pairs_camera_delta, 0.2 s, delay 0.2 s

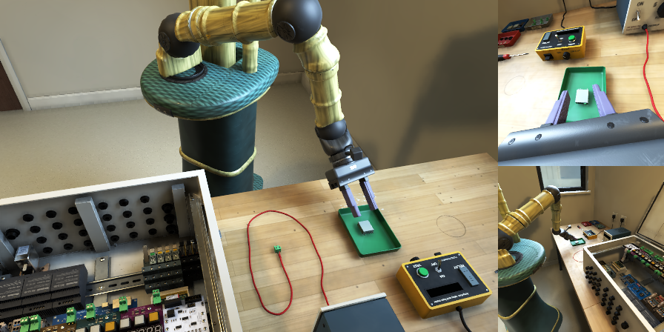R 290 107 903, 35 93 -12, -89 29 -35, 44. Camera 746, 3 -73 -68

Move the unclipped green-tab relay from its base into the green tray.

position x=-7 y=-63 z=-34 rotation rx=+0.0 ry=+0.1 rz=-0.1
